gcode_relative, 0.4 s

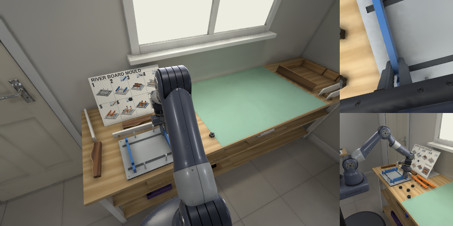R 522 -83 818, -31 1 -95, 4 100 0, 12. Base. Camera 15 119 1524, 64 -30 -71, -42 -91 0

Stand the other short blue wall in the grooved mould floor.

G91 G1 X-0.1 Y-0.4 Z-0.6 A-0.1 B0.1 C0.3 S26.7
